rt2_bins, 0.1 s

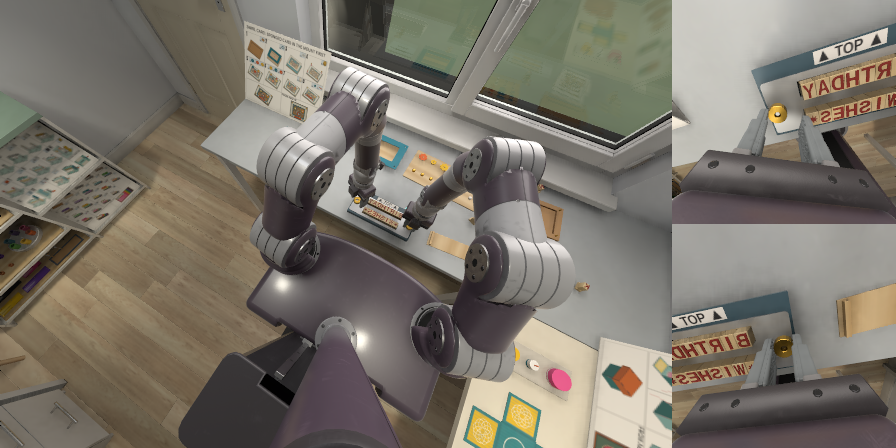R 390 -63 35, 0 -1 -100, 0 -100 1, 25. L 381 153 54, -1 0 -100, -44 -90 1, 44. Base. Camera -9 29 822, 31 18 -93, 50 -87 0

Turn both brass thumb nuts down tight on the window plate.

0 128 128 128 128 128 128 255 128 128 128 128 128 128 136 128 128 128
